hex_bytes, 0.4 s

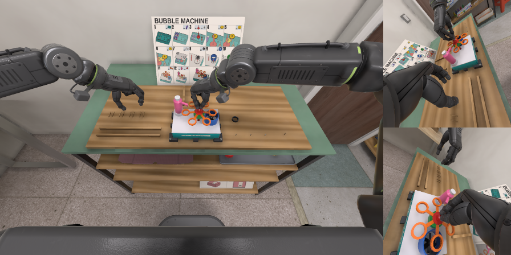R 28 376 360, 0 100 0, -86 0 51, 0, tips 13 34 105, 20 43 106, 5 44 106, -8 34 56, -18 33 50. L -200 364 353, 1 100 0, -87 1 -49, 42, tips 13 -12 105, 20 -67 105, 5 -67 106, -8 -34 55, -18 -33 50. Base. Head 0 54. Camera 523, 0 82 58, 100 0 0

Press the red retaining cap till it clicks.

7FD7FD899800800800FFF8188B17AE7E77A87D67F77AD7D18017F97D380A8027E280080080080080080079D800800800800800800800800800800800800800800800800800800800800
